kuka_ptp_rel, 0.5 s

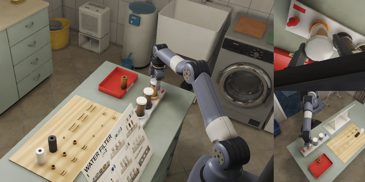R joints 42 70 31 0 79 96, 545 -442 132, 0 0 -100, -67 74 0, 64. Torso joints 592. Base. Camera 155 884 1198, 27 -72 -64, -90 -43 10

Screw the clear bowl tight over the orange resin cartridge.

PTP_REL {A1 0.10, A2 -0.13, A3 0.22, A4 0.26, A5 -0.07, A6 -56.34}
